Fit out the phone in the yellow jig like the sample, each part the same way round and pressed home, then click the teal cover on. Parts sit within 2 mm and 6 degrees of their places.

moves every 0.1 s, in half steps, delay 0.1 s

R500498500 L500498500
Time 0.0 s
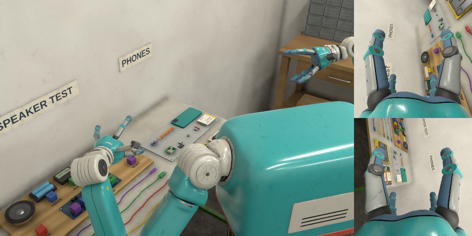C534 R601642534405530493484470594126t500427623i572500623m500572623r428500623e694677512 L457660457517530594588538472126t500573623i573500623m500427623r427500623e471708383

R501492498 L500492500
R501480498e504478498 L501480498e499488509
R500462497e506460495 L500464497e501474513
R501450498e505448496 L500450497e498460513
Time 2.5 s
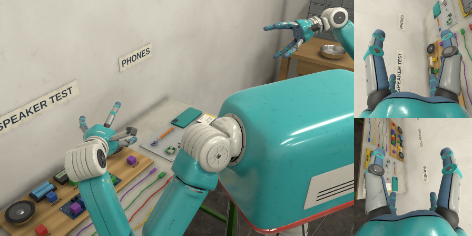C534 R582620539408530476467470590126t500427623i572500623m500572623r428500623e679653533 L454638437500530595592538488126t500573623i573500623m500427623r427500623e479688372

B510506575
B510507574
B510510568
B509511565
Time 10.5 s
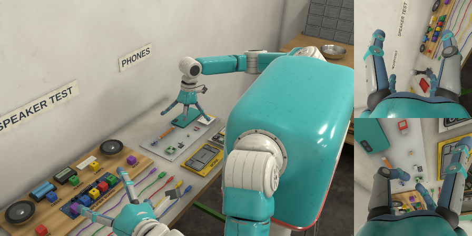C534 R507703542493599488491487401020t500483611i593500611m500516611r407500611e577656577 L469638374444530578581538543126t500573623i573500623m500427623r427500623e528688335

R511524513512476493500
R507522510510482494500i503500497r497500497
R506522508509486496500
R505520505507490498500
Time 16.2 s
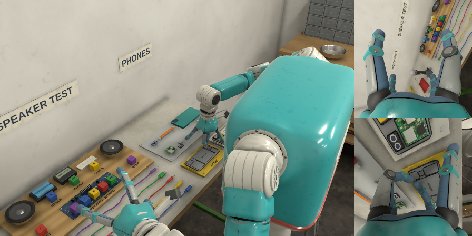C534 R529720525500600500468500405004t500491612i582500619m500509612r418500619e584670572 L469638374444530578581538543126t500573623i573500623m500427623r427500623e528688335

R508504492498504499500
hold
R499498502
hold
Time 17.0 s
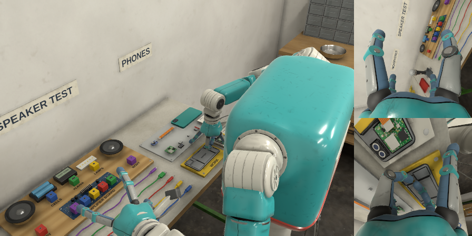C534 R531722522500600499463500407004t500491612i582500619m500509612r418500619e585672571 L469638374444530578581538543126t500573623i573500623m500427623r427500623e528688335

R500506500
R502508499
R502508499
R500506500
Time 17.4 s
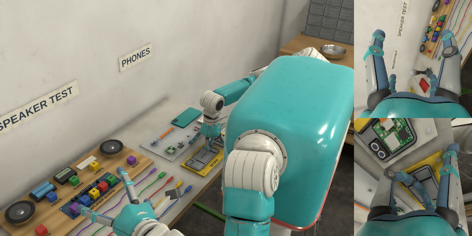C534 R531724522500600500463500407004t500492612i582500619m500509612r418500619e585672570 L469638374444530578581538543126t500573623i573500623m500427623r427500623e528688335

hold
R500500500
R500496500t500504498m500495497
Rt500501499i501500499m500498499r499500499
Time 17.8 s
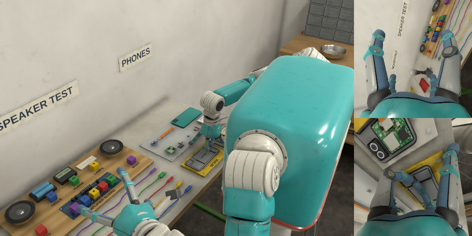C534 R531724522500600500463500407005t500491611i582500619m500509612r418500619e585672570 L469638374444530578581538543126t500573623i573500623m500427623r427500623e528688335

R500496500t500499500i501500500m500501500r499500500
Rt500497500m500502500
Rt500496500m500504500
Rt500496500i506500496r494500496
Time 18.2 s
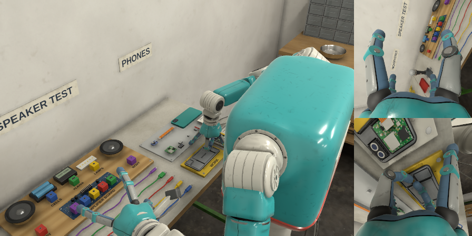C534 R531724522500600500463500407006t500491612i581500620m500510612r419500620e585672570 L469638374444530578581538543126t500573623i573500623m500427623r427500623e528688335

Ri508500494r492500494
Ri508500495r492500495
Ri508500494m500501499r492500494
R500490500i508500494r492500494
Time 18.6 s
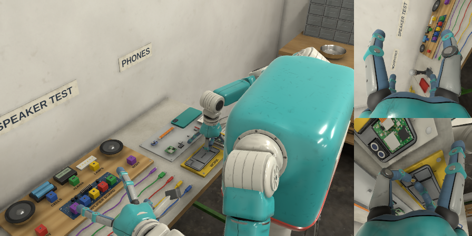C534 R531724522500600500463500407013t500487612i588500615m500513612r412500615e585672570 L469638374444530578581538543126t500573623i573500623m500427623r427500623e528688335

R502482499i506500495r494500495
R502476499
R500474500i502500498r498500498
R500472500
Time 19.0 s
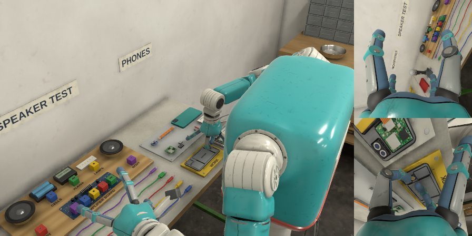C534 R531721522500600499463499407014t500487612i595500610m500514611r405500610e585671571 L469638374444530578581538543126t500573623i573500623m500427623r427500623e528688335

R500476500i502500498r498500498
R500486500
hold
hold
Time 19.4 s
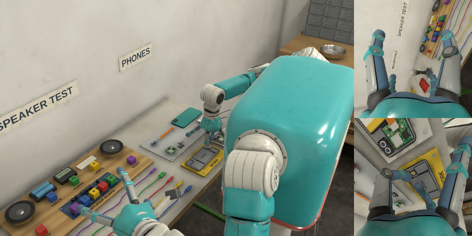C534 R531717522500600500463500407014t500487612i594500610m500514611r406500610e584669572 L469638374444530578581538543126t500573623i573500623m500427623r427500623e528688335

Rm500500501
Rt500493505m500507506
Rt500476513m500525514
Rt500458514m500544514
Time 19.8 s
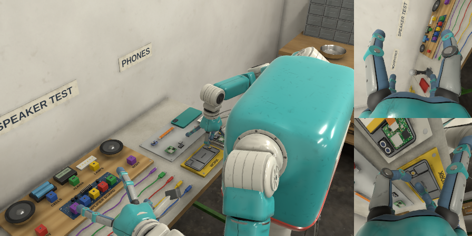C534 R531717522500600500463500407020t500483614i594500610m500517614r406500610e584669572 L469638374444530578581538543126t500573623i573500623m500427623r427500623e528688335

Rt500451507m500547507
Rt500464500m500538499
Rt500479496m500522496
hold
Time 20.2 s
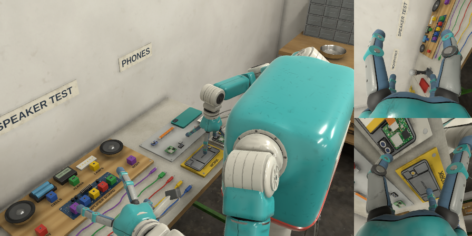C534 R531717522500600500463500407120t500433625i594500610m500566625r406500610e584670572 L469638374444530578581538543126t500573623i573500623m500427623r427500623e528688335

hold
hold
hold
R498494499500498500500t500507501m500494500
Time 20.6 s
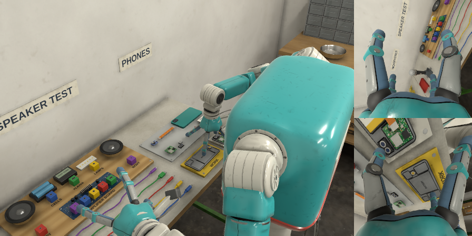C534 R531717522500600500463500407126t500428623i595500610m500572623r405500610e584670572 L469638374444530578581538543126t500573623i573500623m500427623r427500623e528688335

R496490499500496500500t500513500m500488500
R490488499500492500500t500513500m500488500
R484490500500488500500t500509500m500489500
R480492498500484500500t500506500m500489500
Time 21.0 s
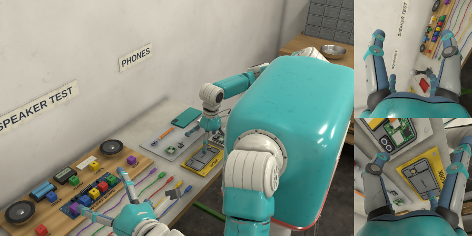C534 R529715522500600499466500406110t500439623i595500610m500562623r405500610e582669572 L469638374444530578581538543126t500573623i573500623m500427623r427500623e528688335

R478492498500482500500t500505500m500489500
R473492499500476500500t500505500m500489500
R469494498500472500500t500506500m500489500
R467494499502468501500t500507500m500488500
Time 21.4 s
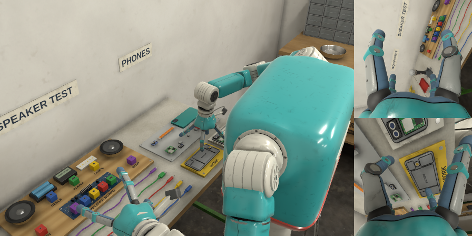C534 R524714522500600499483499402088t500446623i595500610m500548623r405500610e576666571 L469638374444530578581538543126t500573623i573500623m500427623r427500623e528688335

R465494498502464501500t500508500m500488500
R463494498500460500500t500508500m500488500
R461494499500456500500t500508500m500488500
R459496499500452500500t500509500m500494500
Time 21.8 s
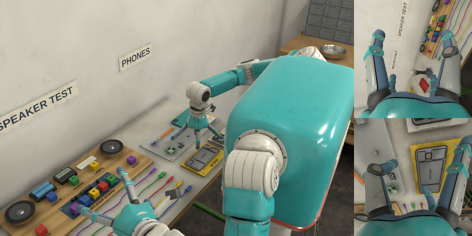C534 R517714522500600500506500400069t500455623i595500610m500537623r405500610e571663570 L469638374444530578581538543126t500573623i573500623m500427623r427500623e528688335

R459498497500450500500t500512500m500494500
R461496499500450500500t500512500m500496500
R461496499500454500500t500502499i501500499m500496499r499500499
R461498497502458501500t500504498i499500500m500490497r501500500
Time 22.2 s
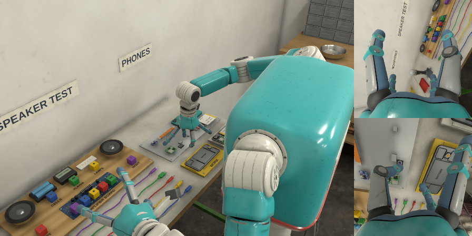C534 R507713521501600500545499411046t500469623i595500610m500528623r405500610e562658567 L469638374444530578581538544126t500573623i573500623m500427623r427500623e528688335

R463500498502462501500t500502499i501500499m500498499r499500499
R467500499500466500500t500507499i501500499m500495498r499500499
R469500500500470500500t500507499i499500501m500495498r501500501
R471502498500474500500t500505499i497500503r503500503
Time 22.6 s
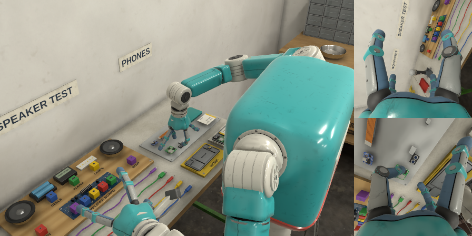C534 R499714521501600500568500426037t500472622i593500611m500523621r407500611e557656564 L469638374444530578581538543126t500573623i573500623m500427623r427500623e528688335

R475502499500478500500t500498501i503500497m500504502r497500497
R480502498500482500500t500498502m500507503
R484504500499486502500
R488504499499492502500
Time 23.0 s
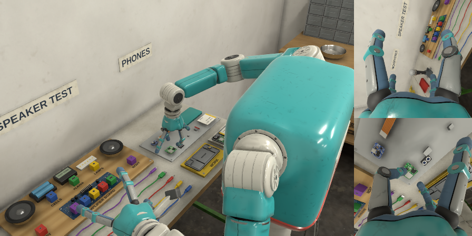C534 R494715521501600500578499438038t500473623i594500610m500524623r406500610e554655561 L469638374444530578581538543126t500573623i573500623m500427623r427500623e528688335

R494504500500496500500
R498502499i501500499r499500499
hold
hold
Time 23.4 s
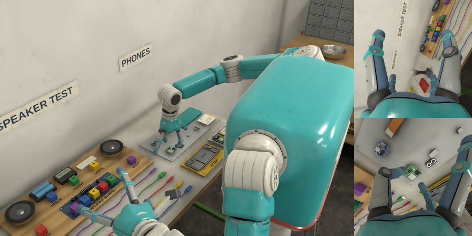C534 R493716521501600500580499440039t500473623i596500609m500526623r404500609e553655561 L469638374444530578581538543126t500573623i573500623m500427623r427500623e528688335

R502508499
R503518497
R502520499
R502518501
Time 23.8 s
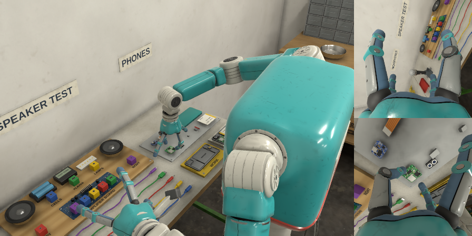C534 R493719520501600500580499440040t500473623i596500608m500526623r404500608e553657560 L469638374444530578581538543126t500573623i573500623m500427623r427500623e528688335

R502514501
R502508499
hold
hold
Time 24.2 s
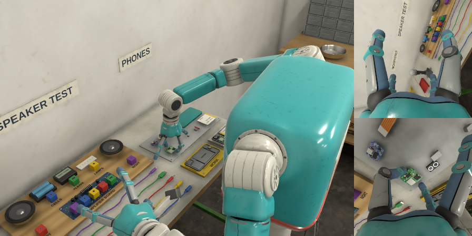C534 R493722520501600500580499440040t500473623i596500608m500526623r404500608e554658559 L469638374444530578581538543126t500573623i573500623m500427623r427500623e528688335

Rt500505500m500496500
Rt500513500m500488500
Rm500488500
Rt500503498i499500501m500494498r501500501
R500500500t500504496i496500503m500491495r504500503
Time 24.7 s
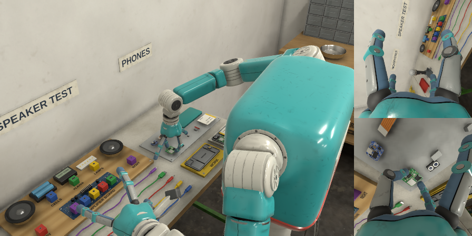C534 R493722520500600500580500440028t500480625i596500608m500522625r404500608e554658560 L469638374444530578581538543126t500573623i573500623m500427623r427500623e528688335

Ri495500504m500492495r505500504
Rt500507498i495500504m500490496r505500504
Ri495500504r505500504
Ri495500504r505500504
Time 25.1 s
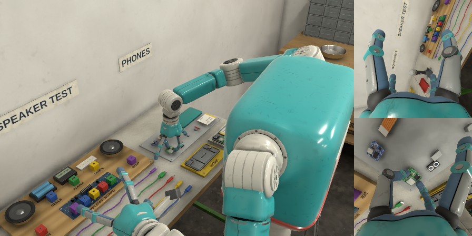C534 R493722520500600500580499440023t500481622i592500611m500518622r408500611e553658559 L469638374444530578581538543126t500573623i573500623m500427623r427500623e528688335

R502498501i494500504m500491497r506500504
R502492499i494500504r506500504
R502486499i494500504r506500504
R505480495502506501500
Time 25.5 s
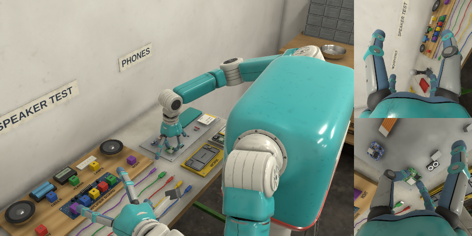C534 R493721520500600500580499440022t500482623i585500616m500518623r415500616e553657560 L469638374444530578581538543126t500573623i573500623m500427623r427500623e528688335

R513480489502516501500i495500503r505500503 L501498498
R522482479499530502500
R531486469498546499500
R540490461498566499500
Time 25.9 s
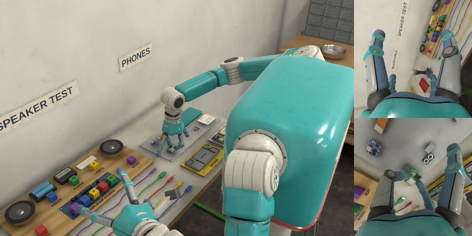C534 R496718518500600500573500431022t500482623i581500619m500518623r419500619e554657561 L469638374444530578581538543126t500573623i573500623m500427623r427500623e528688335

R545492457500580500500
R550496454500594500500
R553498453499602502500
R550502454499600502500
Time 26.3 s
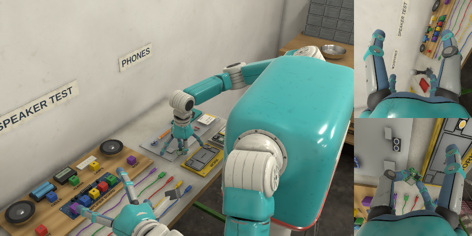C534 R505716510500600500524500403022t500482623i580500620m500518623r420500620e557664559 L469638374444530578581538543126t500573623i573500623m500427623r427500623e528688335

R545502457500590500500e513534483
R542506460500574500500e505516489
R536508467500558500500e501504496
R527510477498540499500e503506497
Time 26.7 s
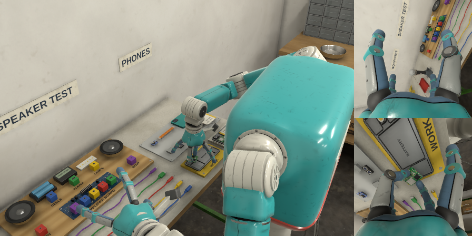C534 R515717500500600500460500408022t500482623i580500620m500518623r420500620e560671556 L469638374444530578581538543126t500573623i573500623m500427623r427500623e528688336

R517510484498524499500
R508506492500510500500
hold
hold
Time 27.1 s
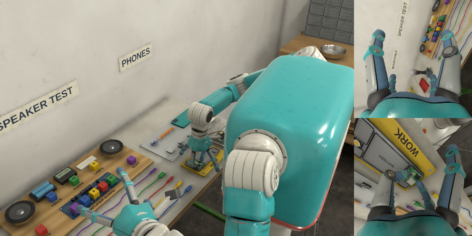C534 R519719497500600500442500418022t500482623i580500620m500518623r420500620e561673555 L469638374444530578581538543126t500573623i573500623m500427623r427500623e528688336

R499502502500502500500
R498504501500504500500
R498506501
R498506499
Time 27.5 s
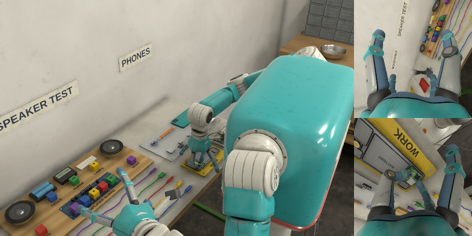C534 R519720497500600500441500419022t500482623i580500620m500518623r420500620e561673555 L469638374444530578581538543126t500573623i573500623m500427623r427500623e528688336

R500506500
R502510501
R502514501
R502518501
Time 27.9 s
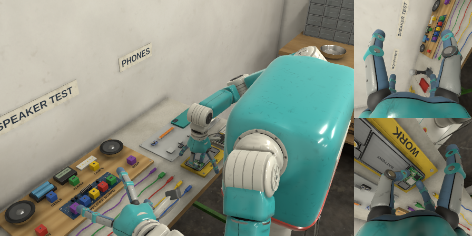C534 R518720497500600500441500419022t500482623i580500620m500518623r420500620e562673555 L469638374444530578581538543126t500573623i573500623m500427623r427500623e528688336

R501522502
R501526502
hold
R501524502
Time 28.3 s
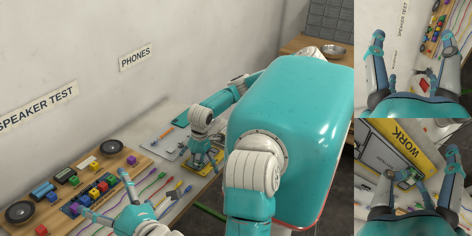C534 R518721497500600500441500419023t500482623i580500620m500518622r420500620e562673555 L469638374444530578581538544126t500573623i573500623m500427623r427500623e528688336

R501512502
R501500502
R501498502t500504499i504500498m500494498r496500498
R500500500t500499500i511500493m500499500r489500493
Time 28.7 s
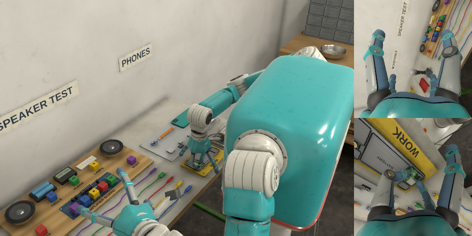C534 R518721497500600500441500419023t500482623i580500620m500519623r420500620e561673555 L469638374444530578581538543126t500573623i573500623m500427623r427500623e528688336

R500500500t500496500i515500489m500503500r485500489
Rt500496500i511500492r489500492
Rt500496501i508500494m500504501r492500494
Rt500496501m500504501
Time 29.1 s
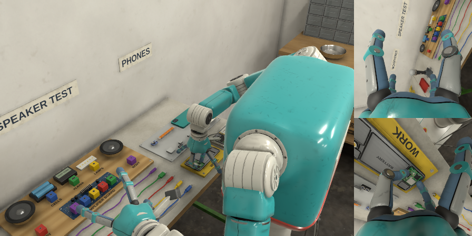C534 R518721497500600500441500419025t500481622i593500611m500519622r407500611e562673555 L469638374444530578581538543126t500573623i573500623m500427623r427500623e528688336

Rt500496501i502500498m500504501r498500498
Rt500496501m500505501
hold
Rm500501500
R502498501i502500498m500499500r498500498
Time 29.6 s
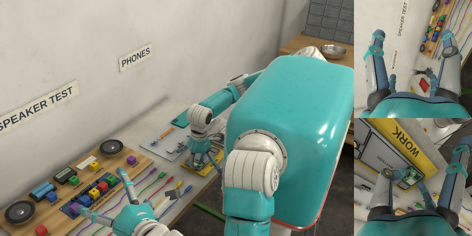C534 R518721497500600500441500419031t500479623i593500611m500523623r407500611e562673555 L469638374444530578581538543126t500573623i573500623m500427623r427500623e528688336

R502490501i502500498m500498500r498500498
R499482502t500502501i504500497m500496500r496500497
R496476505500508500500t500505500m500495500e493486509
R494476513500518500500t500506500m500495500e492480512
